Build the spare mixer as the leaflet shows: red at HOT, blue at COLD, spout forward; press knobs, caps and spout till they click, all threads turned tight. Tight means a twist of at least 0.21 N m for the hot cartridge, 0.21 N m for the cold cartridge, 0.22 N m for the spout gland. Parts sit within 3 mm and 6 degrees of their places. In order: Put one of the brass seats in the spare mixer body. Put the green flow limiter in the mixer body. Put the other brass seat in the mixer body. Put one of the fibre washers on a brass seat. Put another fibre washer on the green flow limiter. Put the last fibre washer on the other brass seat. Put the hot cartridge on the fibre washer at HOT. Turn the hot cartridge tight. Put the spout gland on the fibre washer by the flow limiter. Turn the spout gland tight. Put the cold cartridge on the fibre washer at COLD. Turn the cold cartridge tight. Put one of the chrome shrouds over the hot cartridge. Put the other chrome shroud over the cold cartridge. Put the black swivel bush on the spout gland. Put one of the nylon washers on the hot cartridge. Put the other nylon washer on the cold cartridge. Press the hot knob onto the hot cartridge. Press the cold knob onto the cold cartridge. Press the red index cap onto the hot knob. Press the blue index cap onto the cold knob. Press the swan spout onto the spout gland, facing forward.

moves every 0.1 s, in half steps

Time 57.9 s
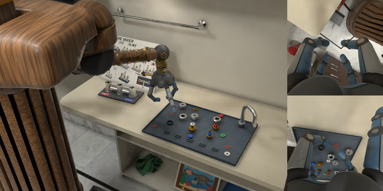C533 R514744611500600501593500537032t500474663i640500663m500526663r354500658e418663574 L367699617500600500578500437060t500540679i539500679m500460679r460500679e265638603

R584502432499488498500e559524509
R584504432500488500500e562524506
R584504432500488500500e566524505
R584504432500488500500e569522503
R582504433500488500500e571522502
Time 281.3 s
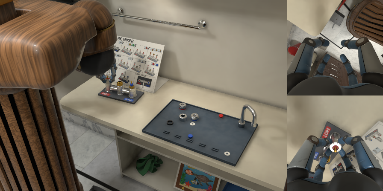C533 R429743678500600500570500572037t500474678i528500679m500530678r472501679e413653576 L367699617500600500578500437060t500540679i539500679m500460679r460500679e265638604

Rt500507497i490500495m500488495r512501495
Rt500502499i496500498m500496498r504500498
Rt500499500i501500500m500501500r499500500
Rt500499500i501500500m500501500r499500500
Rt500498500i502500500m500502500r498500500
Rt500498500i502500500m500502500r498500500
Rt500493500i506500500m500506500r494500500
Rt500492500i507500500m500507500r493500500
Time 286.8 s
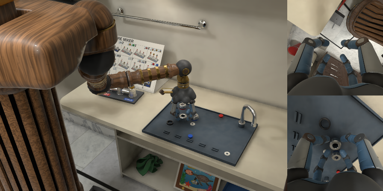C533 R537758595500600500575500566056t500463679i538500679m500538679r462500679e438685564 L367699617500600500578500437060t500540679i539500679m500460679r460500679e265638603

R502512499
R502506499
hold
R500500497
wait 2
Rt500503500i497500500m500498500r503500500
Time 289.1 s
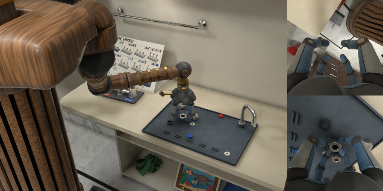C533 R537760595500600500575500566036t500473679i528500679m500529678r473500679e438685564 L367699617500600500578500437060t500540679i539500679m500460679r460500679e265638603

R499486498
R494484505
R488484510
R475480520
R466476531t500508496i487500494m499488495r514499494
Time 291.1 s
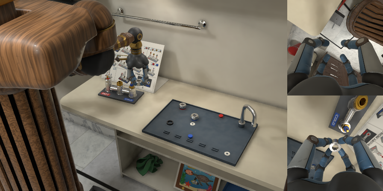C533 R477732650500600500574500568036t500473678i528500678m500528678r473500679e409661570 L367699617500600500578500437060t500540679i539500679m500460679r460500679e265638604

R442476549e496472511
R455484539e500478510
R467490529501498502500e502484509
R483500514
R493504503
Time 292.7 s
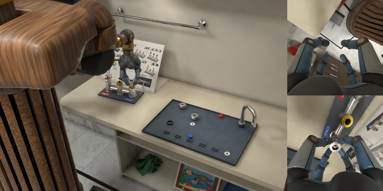C533 R467739659500600500573500568036t500473678i528499678m500528678r473500679e410661571 L367699617500600500578500437060t500540679i539500679m500460679r460500679e265638604

R500522497
R500514497
R502508496
R500504497
hold
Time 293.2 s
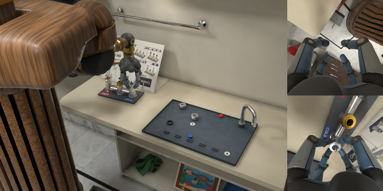C533 R467744658500600500573500568036t500473678i528499678m500528678r473500679e411663570 L367699617500600500578500437060t500540679i539500679m500460679r460500679e265638604

hold
hold
Rt500506498i491499497m499492497r510499496
Rt500501499i498500499m500499499r502500499
Rt500499500i501500500m500501500r499500500
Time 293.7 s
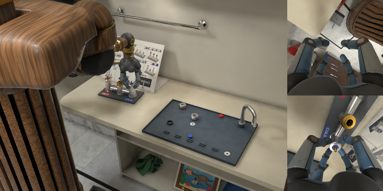C533 R467744659500600500573500568038t500472679i529499679m500529678r472500679e411663570 L367699617500600500578500437060t500540679i539500679m500460679r460500679e265638604

Rt500499500i501500500m500501500r499500500
Rt500498500i502500500m500502500r498500500
Rt500497500i502500500m500502500r498500500
Rt500493500i507500500m500507500r491500500
Rt500493500r492500499
hold
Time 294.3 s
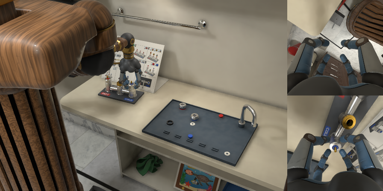C533 R467744659500600500573500568053t500464679i536499679m500536679r464500679e411663570 L367699617500600500578500437060t500540679i539500679m500460679r460500679e265638604

hold
hold
hold
R502480496i501501500e500484510
R502462496
R500462497
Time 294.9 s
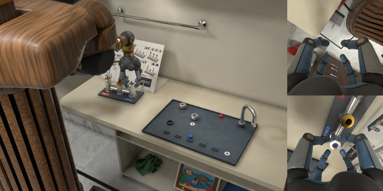C533 R467740659500600501573500568055t500463679i538500679m500537679r462500679e410660571 L367699617500600500578500437060t500540679i539500679m500460679r460500679e265638604

R500476497
R502486499
R502492499
hold
hold
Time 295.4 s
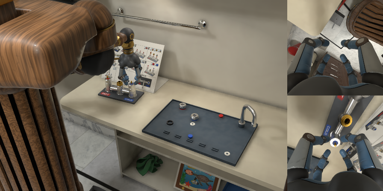C533 R467736659500600500573500568055t500463679i538500679m500537679r462500679e409659571 L367699617500600500578500437060t500540679i539500679m500460679r460500679e265638604

hold
Rt500496501i505500502m500504501r495500502
Rt500479506i521500505m500521506r478500506
Rt500453506i572500499m500546506r428500500
Rt500445501i583500489m500557500r417500489
Rt500453494i573500478m500551494r428500478
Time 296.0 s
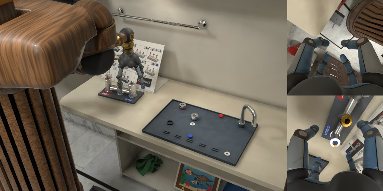C533 R467736659500600500573500568160t500409684i613500678m500588684r387500678e409659571 L367699617500600500578500437060t500540679i539500679m500460679r460500679e265638604

Rt500473494i543500478r457500477
Rt500487496i522500486r478500485
Ri511500491r489500491
hold
Rt500501500i504500497
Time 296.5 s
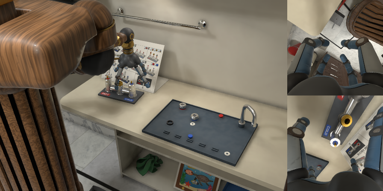C533 R467736659500600500573500568195t500390679i643500661m500610679r355500658e409659571 L367699617500600500578500437060t500540679i539500679m500460679r460500679e265638604

R506498488t500509500i503500497m500495500
R511498473500502500500t500513500m500489500
R516498453500506500500t500511500m500488500
R522498436500508500500t500508500m500489500
R529500422500508500500t500505500m500489500
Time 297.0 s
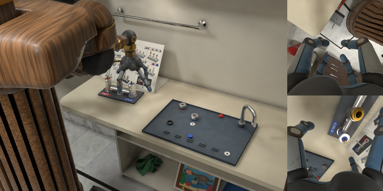C533 R471736647500600501576499565169t500405679i645500658m500595679r354500658e405663567 L367699617500600500578500437060t500540679i539500679m500460679r460500679e265638604

R533500411498508501500t500504500m500489500e479520474
R540502406497510500500t500505500m500489500e483520475
R542504406497510500500t500507500m500489500e488522476
R545508409497510500500t500508500m500489500e496524480
R550510413497512500500t500508500m500489500e503524485
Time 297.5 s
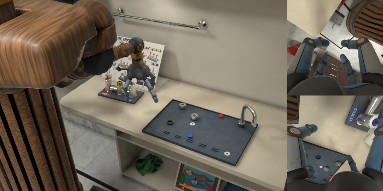C533 R482737623500600501582499558142t500415679i646500658m500577679r354500658e400669559 L367699617500600500578500437060t500540679i539500679m500460679r460500679e265638604

R556514416497512500500t500508500m500489500e512526490
R561520422498510501500t500508500m500488500e521526494
R566524426498510501500t500508500m500488500e528526500
R571526432500510500500t500508500m500488500e534524504
R574530435499510498500t500508500m500488500
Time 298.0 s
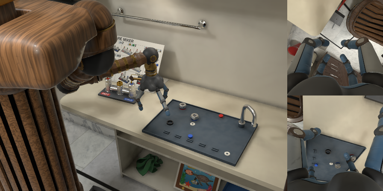C533 R500744603500600501587500549112t500428679i646500658m500560679r354500658e405677557 L367699617500600500578500437060t500540679i539500679m500460679r460500679e265638604

R575532440499510498500t500511500m500487500
R570532443500510500500t500512500m500487499
R564530448500510500500t500512500m500487493
R554526456499508498500t500512500m500487488e536514507
R539522468500506500500t500513500m500489486
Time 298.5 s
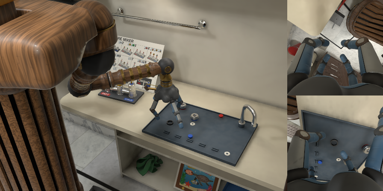C533 R517752590500600500591500542071t500447679i646500658m500538670r354500657e417683559 L367699617500600500578500437060t500540679i539500679m500460679r460500679e265638603

R523518481t500513495m500496494
R511516488t500513489m500496495
R505510493499502498500t500511487m500497498
R502504496t500509492m500498499
Rt500506500i496500503m500492495r503500503
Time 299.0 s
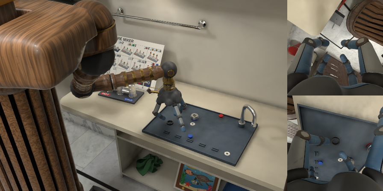C533 R519755588500600500592500540047t500466666i645500658m500533663r354500658e420684559 L367699617500600500578500437060t500540679i539500679m500460679r460500679e265638603

Rt500499500i501500500m500499499r499500500
R502500499t500500496m500501500
Rt500501497m500501501r499500499
Rt500504498i495500504m500493496r504500504
R500504497t500500499i500499500m500501500r500499500
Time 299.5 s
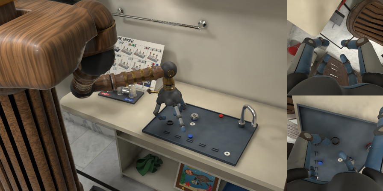C533 R519755588500600500592500540039t500469664i644500659m500527660r356500659e420684559 L367699617500600500578500437060t500540679i539500679m500460679r460500679e265638603

R500514497t500500499i501500499m500503502r499500499
R500524500
R500530500
R502530499
R500528497
